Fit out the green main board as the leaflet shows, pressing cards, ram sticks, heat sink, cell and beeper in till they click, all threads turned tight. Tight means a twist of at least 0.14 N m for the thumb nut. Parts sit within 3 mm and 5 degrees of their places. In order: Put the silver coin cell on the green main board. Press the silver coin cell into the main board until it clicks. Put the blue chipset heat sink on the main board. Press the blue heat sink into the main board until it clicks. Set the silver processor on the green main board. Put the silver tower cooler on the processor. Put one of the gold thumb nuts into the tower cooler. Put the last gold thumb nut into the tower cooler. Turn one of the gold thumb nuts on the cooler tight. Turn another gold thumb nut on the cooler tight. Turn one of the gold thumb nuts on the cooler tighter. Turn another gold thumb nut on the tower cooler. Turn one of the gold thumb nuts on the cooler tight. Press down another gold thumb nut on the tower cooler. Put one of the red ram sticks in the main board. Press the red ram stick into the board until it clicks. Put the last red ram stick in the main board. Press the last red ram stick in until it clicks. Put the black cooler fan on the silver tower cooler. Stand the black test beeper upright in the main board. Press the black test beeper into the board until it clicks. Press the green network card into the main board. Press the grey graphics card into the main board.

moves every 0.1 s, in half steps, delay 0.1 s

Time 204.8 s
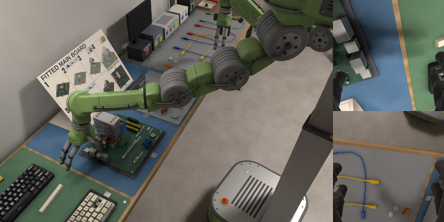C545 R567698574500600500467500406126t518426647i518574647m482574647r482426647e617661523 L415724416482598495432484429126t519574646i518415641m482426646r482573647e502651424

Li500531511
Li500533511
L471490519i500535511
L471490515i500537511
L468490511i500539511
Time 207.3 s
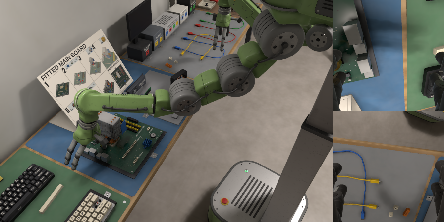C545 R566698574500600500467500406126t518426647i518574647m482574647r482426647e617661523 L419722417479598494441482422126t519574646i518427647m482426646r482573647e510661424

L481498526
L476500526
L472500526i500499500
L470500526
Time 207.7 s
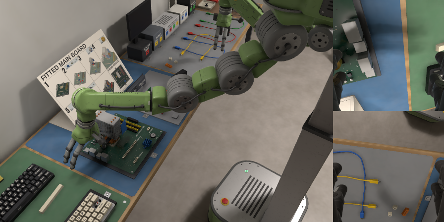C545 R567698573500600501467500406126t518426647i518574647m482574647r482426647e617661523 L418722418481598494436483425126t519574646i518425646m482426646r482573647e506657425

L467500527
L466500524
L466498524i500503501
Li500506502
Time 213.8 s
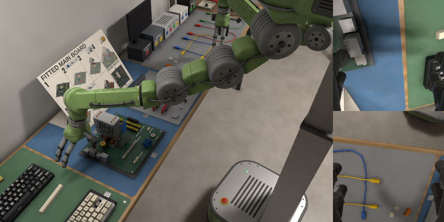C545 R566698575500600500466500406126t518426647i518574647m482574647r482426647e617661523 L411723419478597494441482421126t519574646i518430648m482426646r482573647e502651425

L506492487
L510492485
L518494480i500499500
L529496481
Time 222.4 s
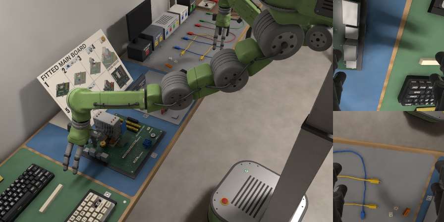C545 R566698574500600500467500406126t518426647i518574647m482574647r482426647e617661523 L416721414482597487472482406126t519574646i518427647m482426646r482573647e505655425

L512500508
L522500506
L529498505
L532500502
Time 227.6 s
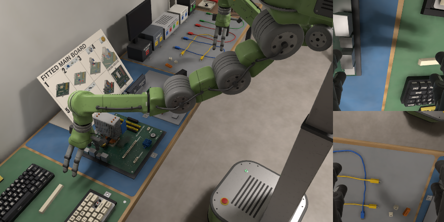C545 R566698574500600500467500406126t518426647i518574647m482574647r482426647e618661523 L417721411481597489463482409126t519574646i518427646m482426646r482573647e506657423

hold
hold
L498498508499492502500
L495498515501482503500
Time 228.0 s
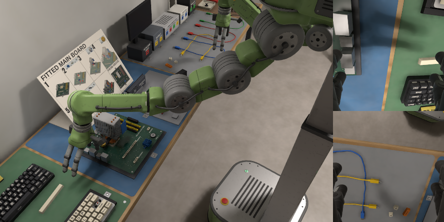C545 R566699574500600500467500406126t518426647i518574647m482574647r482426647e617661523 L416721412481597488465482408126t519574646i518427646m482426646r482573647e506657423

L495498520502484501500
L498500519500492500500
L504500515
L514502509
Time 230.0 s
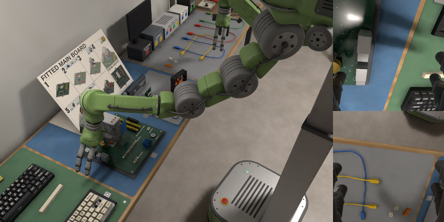C545 R566699575500600500467500406126t518426647i518574647m482574647r482426647e617661523 L426723414482598488471483406126t519574646i518420644m482426646r482573647e514665425

L483486481499508502500i500509504
L463486485500512500500
L453492495500512500500i500501501
L469492501
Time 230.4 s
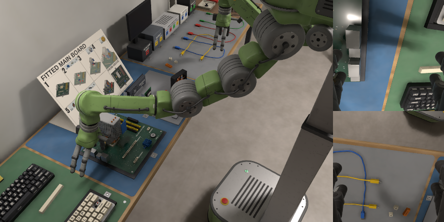C545 R566698574500600500467500406126t518426647i518574647m482574647r482426647e617661523 L418721411481598489463483409126t519574646i518428647m482426646r482573647e508658423

L493496501499502502500i500498499
hold
hold
hold
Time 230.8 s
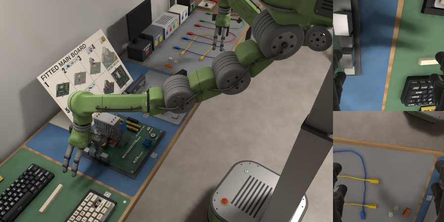C545 R566698574500600500467500406126t518426647i518574647m482574647r482426647e617661523 L417721411480597489463482409126t519574646i518426647m482426646r482573647e507657423

L502498501
L498498504500496500500
L495498511500486500500
L494498517500482500500
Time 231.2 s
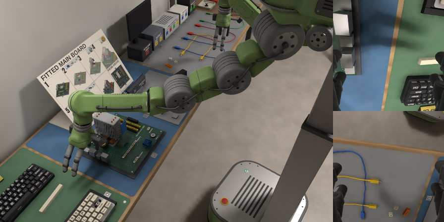C545 R566698574500600500467500406126t518426647i518574647m482574647r482426647e617661523 L416721412481597488467482407126t519574646i518426646m482426646r482573647e505656424

L497500521500488500500
L501500516
L508500511500498500500
L517498506
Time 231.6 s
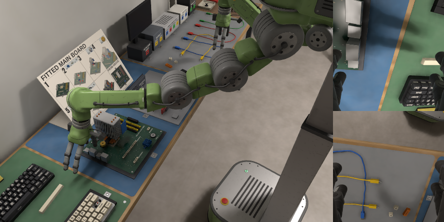C545 R566698575500600500467500406126t518426647i518574647m482574647r482426647e617661523 L415722415482597487472482406126t519574646i518426646m482426646r482573647e504655426

L526500506
L531500506
L530500501
L535504497
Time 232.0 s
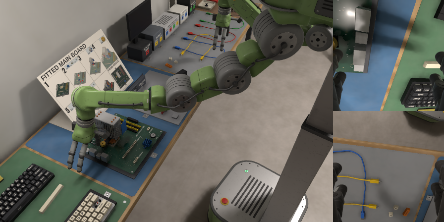C545 R565699575501600500467500406126t518426647i518574647m482574647r482426647e617661523 L419722417480597487474482405126t519574646i518431648m482426646r482573647e510661426

L538506494i500495498
L540508490i500492497
L541510489i500489496
L538512489i500486495
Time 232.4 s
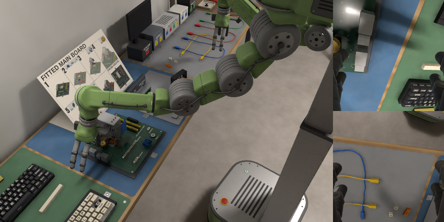C545 R565699574501600500467500406126t518426647i518574647m482574647r482426647e618661522 L423722414481597486476482404121t519574646i518437650m482426646r482573647e514664425

L520504494i500482494
L504502495i500484494
L498502495i500497499
L493496492500506500500i500503501
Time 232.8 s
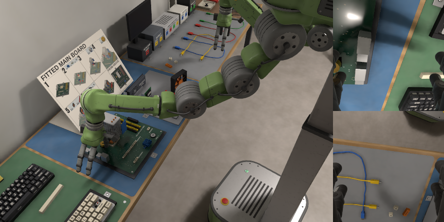C545 R566698574500600500467500406126t518426647i518574647m482574647r482426647e617661523 L426723413482597487472482406126t519574646i518421644m482426646r482573647e514665425

L486490487500510500500i500505502
L474486485499512502500i500505501
L459488494500512500500i500503501
L458492518500510500500
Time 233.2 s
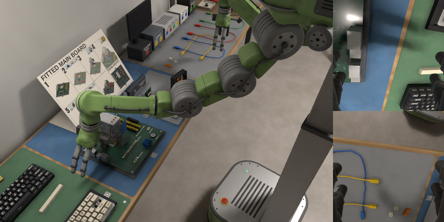C545 R566698574500600500467500406126t518426647i518574647m482574647r482426647e617661523 L419722411481598489465482408126t519574646i518426646m482426646r482573647e509659423

L469496547
L495502548
L524500518
L547500489
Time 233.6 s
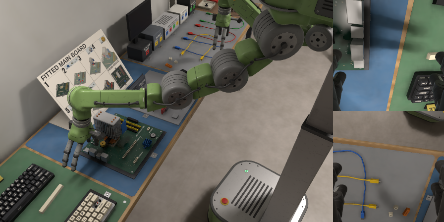C545 R565699575500600500467500406126t518426647i518574647m482574647r482426647e617661523 L416722418481598489463482409126t519574646i518426647m482426646r482573647e507658426

L554498475
L542504467i500496498
L507502457i500494498
L511488505499504502500 B500500500
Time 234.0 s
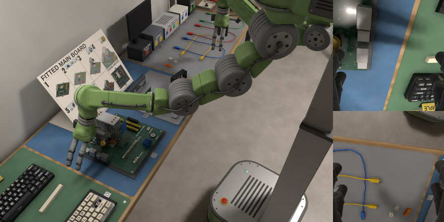C545 R565699575501600500466500406126t518426647i518574647m482574647r482426647e618661522 L417722415479597488469482406126t519574646i518421644m482426646r482573647e510661425

Li500504502
L512492517500508500500i500501500
L502504505i500494497
Li500492497
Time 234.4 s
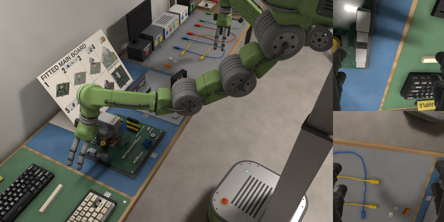C545 R567698574500600500466500406126t518426647i518574647m482574647r482426647e617661523 L420719417475596488470481407125t519574646i518433649m482426646r482573647e512662426

L500502500i500490496
L497494496499504497500i500488496
L494492488500508496500i500488495
L490500480499512493500i500492497
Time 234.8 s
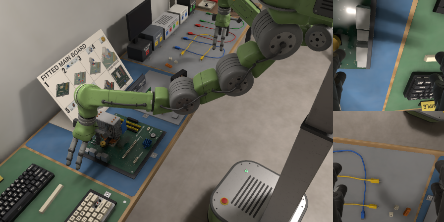C545 R566698575500600500466500406126t518426647i518574647m482574647r482426647e617661523 L418719417477597489467481408126t519574646i518425646m482426646r482573647e509660426

L489510477498514490500i500501501
L493516483498514490500i500504502
L499514488498510495500i500507503
Li500510504
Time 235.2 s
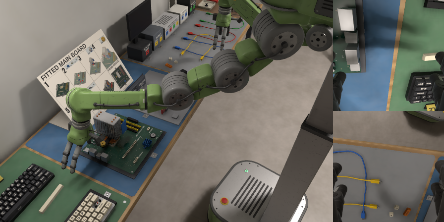C545 R566698575500600500466500406126t518426647i518574647m482574647r482426647e617661523 L415721413483598491456484411126t519574646i518417642m482426646r482573647e503653424

Li500513505
L508508497497502501500i500515506
Li500517507
Li500518507
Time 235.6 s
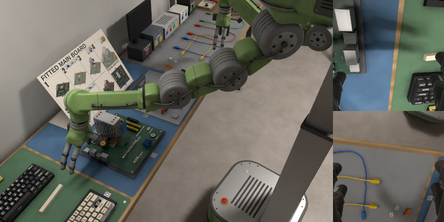C545 R566698575500600500466500406126t518426647i518574647m482574647r482426647e617661523 L416721414484598492457485411126t519574646i518418643m482426646r482573647e503653423

L510508494496496500500i500520507
L515506492495486502500i500521508
L521506492496478505500i500522508
L526506492496472505500i500523508
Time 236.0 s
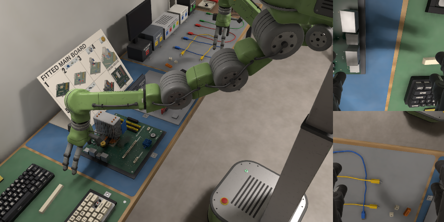C545 R566698575500600500466500406126t518426647i518574647m482574647r482426647e617661523 L418721413484598490466485407126t519574646i518421644m482426646r482573647e505655424

L527506491494466504500i500523507
L526508492494464504500i500522507
L526508492494466504500i500521507
L524508492494466504500i500520506
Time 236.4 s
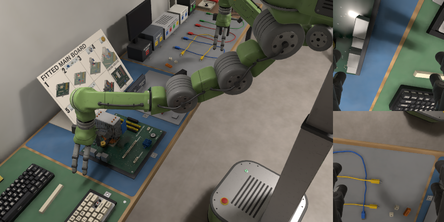C545 R566698575500600500466500406126t518426647i518574647m482574647r482426647e617661523 L423720412486598486491485402126t519574646i518427647m482426646r482573647e508659424

L522508491492466503500
L519506489492468503500
L511498492494476504500i500499500
L499488493i500486496
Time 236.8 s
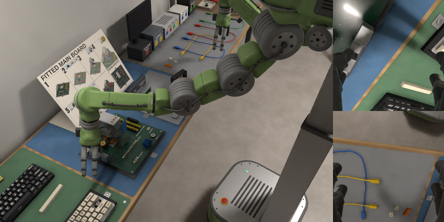C545 R566698575500600500466500406126t518426647i518574647m482574647r482426647e617661523 L426721410488597481512482402115t519574646i518443652m482426646r482573647e511662425

L496488494i500484495
Li500489496
L503496499
hold
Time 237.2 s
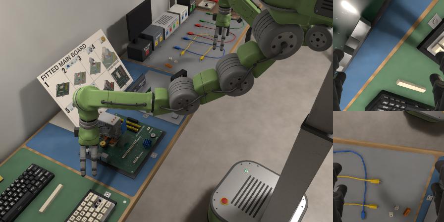C545 R566698575500600500466500406126t518426647i518574647m482574647r482426647e617661523 L425720409488597480513481403126t519574646i518427647m482426646r482573647e510661425

hold
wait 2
L505496498
L508496497
hold
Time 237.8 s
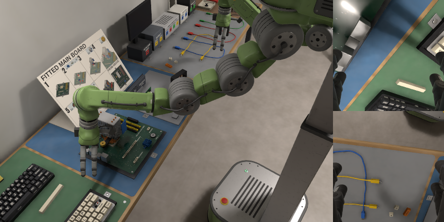C545 R566698575500600500466500406126t518426647i518574647m482574647r482426647e617661523 L426720409488597480513481403126t519574646i518427647m482426646r482573647e511661425

hold
L503498499
hold
L499498502500504500500
L494498504500512500500
L488500506500522500500
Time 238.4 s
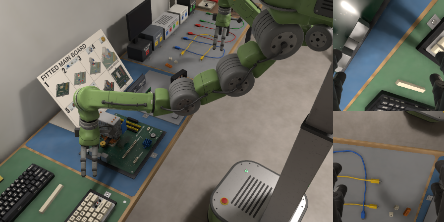C545 R566698575500600500466500406126t518426647i518574647m482574647r482426647e617661523 L425720409487597480511481402126t519574646i518427647m482426646r482573647e510661425

L483500507500528500500
L481500507500530500500
L480500508502532501500
L480502508503532499500
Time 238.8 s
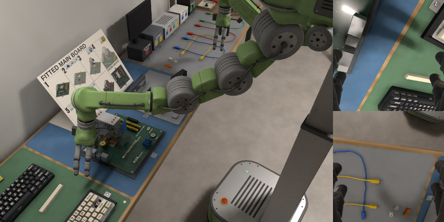C545 R566698575500600500466500406126t518426647i518574647m482574647r482426647e617661523 L421720410484597483491481402126t519574646i518427647m482426646r482573647e508659425

L481498507502532501500
L484500506500530500500
L484500506500526500500
L489498515500520500500
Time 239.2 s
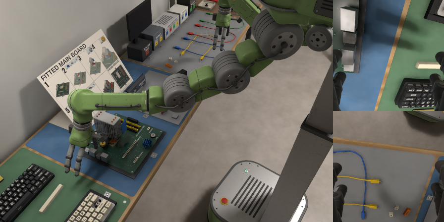C545 R566698575500600500466500406126t518426647i518574647m482574647r482426647e617661523 L416721412482598488468482407126t519574646i518427647m482426646r482573647e505655424

L499502535
L511504536
L532502513
L546498487
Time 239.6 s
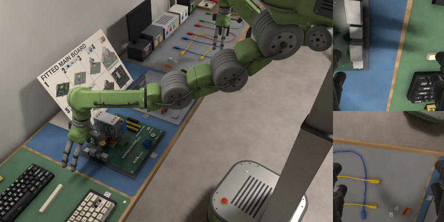C545 R566699575500600500466500406126t518426647i518574647m482574647r482426647e617661523 L417722418480597489463482409126t519574646i518429647m482426646r482573647e507658426

L556500476i500497499
L546502469i500492497
L491496472i500488496
L458490478i500494498
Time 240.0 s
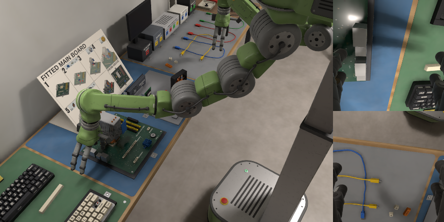C545 R566698575500600500466500406126t518426647i518574647m482574647r482426647e618661523 L423722413480597489463482409126t519574646i518428647m482426646r482573647e511662424

L469496490i500499500
Li500502500
Li500502501
hold
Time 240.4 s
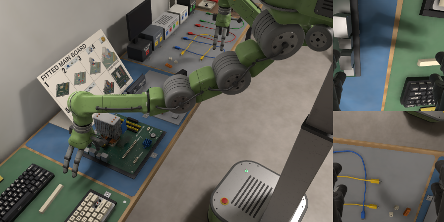C545 R565699575501600500466500406126t518426647i518574647m482574647r482426647e617661523 L417722411481598489462483409126t519574646i518426646m482426646r482573647e506657423

L505494498
hold
L502490501
L502482501
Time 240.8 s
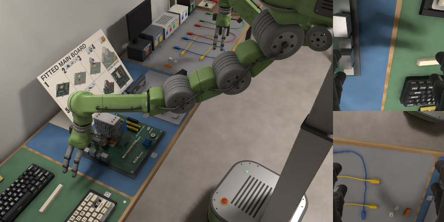C545 R566698575500600500466500406126t518426647i518574647m482574647r482426647e617661523 L417721410481598489462483409126t519574646i518426647m482426646r482573647e506657423

L505460504500502500500
L508438506501504498500
L513416515503504499500
L519406525502506496500
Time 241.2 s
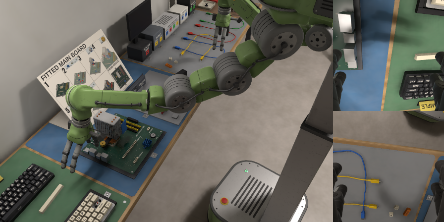C545 R566698575500600500466500406126t518426647i518574647m482574647r482426647e617661523 L418709412481598490460483410126t519574646i518426647m482426646r482573647e507656423

L525404536503508495500
L530408548503508493500
L538418560503508493500
L544426570502508492500
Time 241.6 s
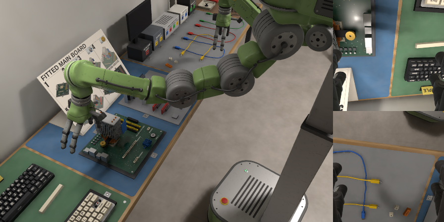C545 R566698575500600500466500406126t518426647i518574647m482574647r482426647e617661523 L424690422484598493455487412126t519574646i518426647m482426646r482573647e508651427

L552440578502508492500
L555450584503510493500
L558466587503510493500
L558478592503510490500
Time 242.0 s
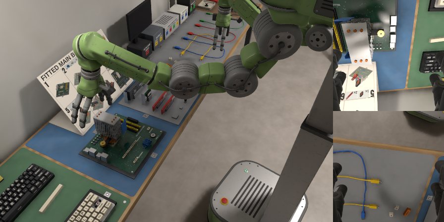C545 R566698575500600500466500406126t518426647i518574647m482574647r482426647e617661523 L433680437487599496449489415126t519574646i518426647m482426646r482573647e513649434

L558496592503510490500
L558510592503508493500
L558528587502508492500
L554542581502510492500
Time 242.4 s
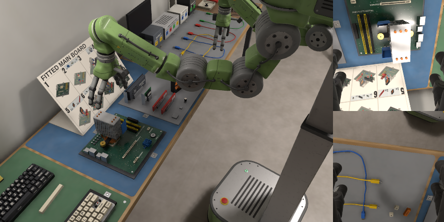C545 R566698575500600500466500406126t518426647i518574647m482574647r482426647e617661523 L446680457492600498443493418126t519574646i518426647m482426646r482573647e520650442

L546562571503510493500
L539576558503508493500
L530588543503508493500
L520594532503506495500
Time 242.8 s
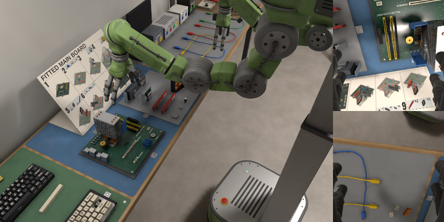C545 R566698575500600500466500406126t518426647i518574647m482574647r482426647e617661523 L455697472498600500437498422126t519574646i518426647m482426646r482573647e525660446

L510596525502504496500
L503592521
L498580519
L497566516
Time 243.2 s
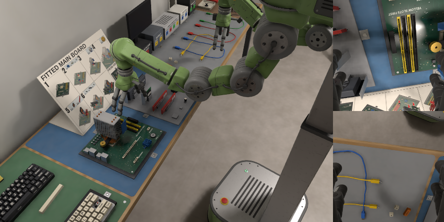C545 R566698575500600500466500406126t518426647i518574647m482574647r482426647e617661523 L456717477500600500436500424126t519574646i518426647m482426646r482573647e526669448

L499544511
L502526505
L500510500
L501502498
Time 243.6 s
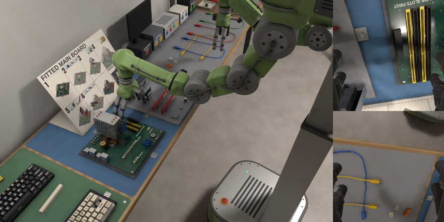C545 R566698575500600500466500406126t518426647i518574647m482574647r482426647e617661523 L456724479500600500436500424126t519574646i518426647m482426646r482573647e527671448

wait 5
L501498498
hold
hold
hold
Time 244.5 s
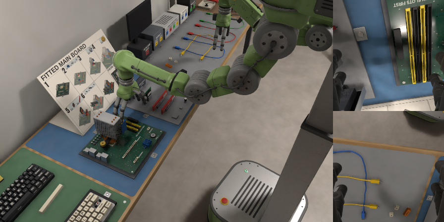C545 R566698575500600500466500406126t518426647i518574647m482574647r482426647e617661523 L456725479499600500436500423126t519574646i518426647m482426646r482573647e527671448

L510502469
L513506444
L494504462
L468500498
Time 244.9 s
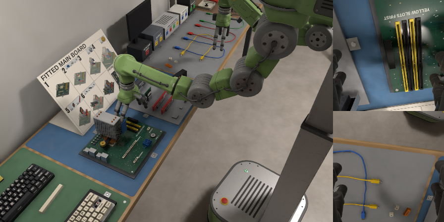C545 R566698575500600500466500406126t518426647i518574647m482574647r482426647e617661523 L455725472500600501436500423126t521571647i518426647m482426646r482573647e528673444

L453498520t499501500
L453500529500504500500
L486498533t491506499
L523496531t487508499
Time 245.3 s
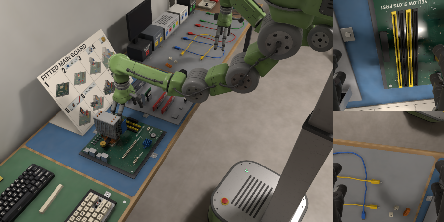C545 R567698574500600500466500406126t518426647i518574647m482574647r482426647e617661523 L452725475500600499440499420126t524570648i518426647m482426646r482573647e523668448

L535502492t491507498
L529502454t499501500
L502498463t502498500
L474496494
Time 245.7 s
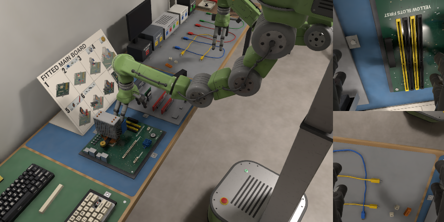C545 R566699575500600500466500406126t518426647i518574647m482574647r482426647e617661523 L456726472500600500436500423126t517570648i518426647m482426646r482573647e528673445

L453496515
L452500526t499508497
L485498531t496512496
L532498526t497515495
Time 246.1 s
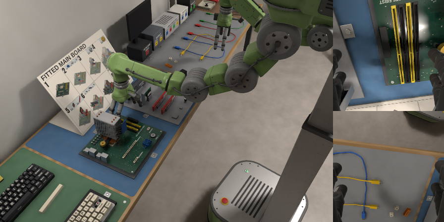C545 R566699575500600500466500406126t518426647i518574647m482574647r482426647e617661523 L452725477500600500436500423126t520574646i518426647m482426646r482573647e522668448

L541498515t498506498
Lt499499501
Lt499497502
hold
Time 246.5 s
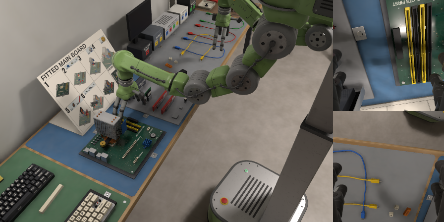C545 R566698575500600500466500406126t518426647i518574647m482574647r482426647e617661523 L456725478500600500436500423126t518575646i518426647m482426646r482573647e526671448

L500500500t500498501
Lt500499500
L505502485
L514502456
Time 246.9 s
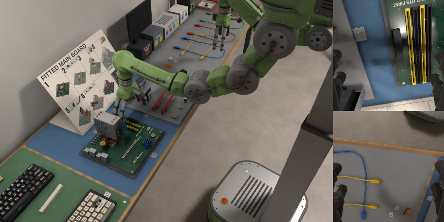C545 R566699575500600500466500406126t518426647i518574647m482574647r482426647e617661523 L456726476500600500436500423126t518574647i518426647m482426646r482573647e527671447

L506502454
L482500482
L461500512
L449500524
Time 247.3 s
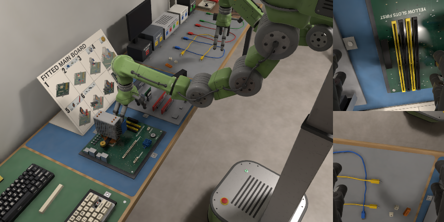C545 R567698574500600500466500406126t518426647i518574647m482574647r482426647e617661523 L454726473501600500438500422126t524569648i518426647m482426646r482573647e525671446

L467500531t494506498
L508498535t490509498
L535502524t494510497
L530496508t499502499
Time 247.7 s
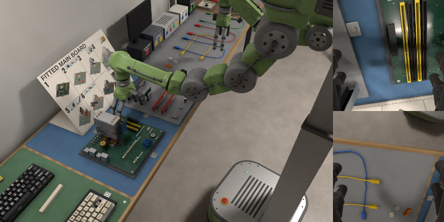C545 R565699575501600500466500406126t518426647i518574647m482574647r482426647e617661523 L455726479500600500436500423126t517577646i518426647m482426646r482573647e525670448

Lt501498500
L508494497500502500500
hold
hold
